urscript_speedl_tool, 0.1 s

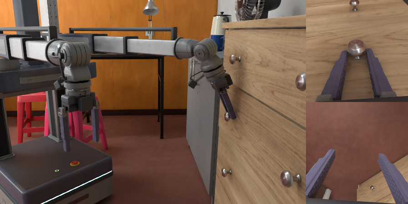R -197 298 689, 0 100 0, 68 0 73, 80. L 268 277 884, 41 91 1, -3 0 100, 33. Camera 922, 0 26 97, 100 0 0

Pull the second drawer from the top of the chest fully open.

speedl(in_tool([0.010, -0.012, 0.001, 0.00, 0.00, 0.00]), a=5) # right
rq_move(0) # right
speedl(in_tool([0.159, -0.008, -0.070, 0.00, 0.00, 0.00]), a=5) # left
rq_move(255) # left
